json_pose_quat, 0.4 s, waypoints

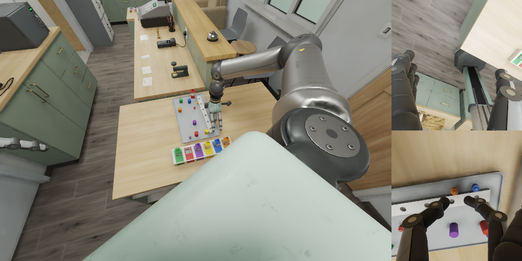R 452 -449 921, -5 3 -100, -88 46 6, 23, tips 0 -21 145, 23 102 129, 0 19 147, -23 102 130. L 491 267 1253, 0 0 -100, 0 -100 0, 126, tips 0 76 145, 23 -74 147, 0 -74 147, -23 -74 147. Base. Head -38 57. Camera 110 -45 1578, 43 -33 -84, -62 -79 0
{"right": {"position": [0.452, -0.449, 0.921], "rotation": [0.015, 0.518, -0.855, -0.028], "gripper": 0.023, "thumb": [0.000, -0.021, 0.145], "index": [0.023, 0.102, 0.129], "middle": [0.000, 0.019, 0.147], "ring": [-0.023, 0.102, 0.130]}, "left": {"position": [0.491, 0.267, 1.253], "rotation": [0.000, -1.000, 0.000, 0.001], "gripper": 0.126, "thumb": [0.000, 0.076, 0.145], "index": [0.023, -0.074, 0.147], "middle": [0.000, -0.074, 0.147], "ring": [-0.023, -0.074, 0.147]}, "base": [0.000, 0.000, 0.000], "head": [-0.663, 0.994]}

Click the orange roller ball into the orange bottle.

{"right": {"position": [0.453, -0.451, 0.888], "rotation": [0.015, 0.522, -0.852, -0.024], "ring": [-0.023, 0.101, 0.130]}, "left": {"position": [0.491, 0.268, 1.253], "rotation": [0.000, -1.000, 0.000, 0.002]}}
